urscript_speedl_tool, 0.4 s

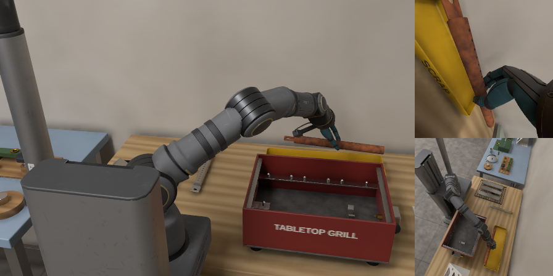R 365 660 1173, 48 87 -12, 23 0 97, 18, tips 13 23 104, 21 53 105, 6 55 105. Base. Camera 1621, -2 47 88, 100 4 0

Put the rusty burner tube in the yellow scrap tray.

speedl(in_tool([0.079, 0.123, 0.111, 0.00, 0.01, -0.02]), a=5)
rq_move(244)
set_thumb([0.000, 0.000, 0.000])
set_index([0.000, 0.000, 0.000])
set_middle([0.000, 0.000, 0.000])
set_base([0.000, 0.000, 0.000])
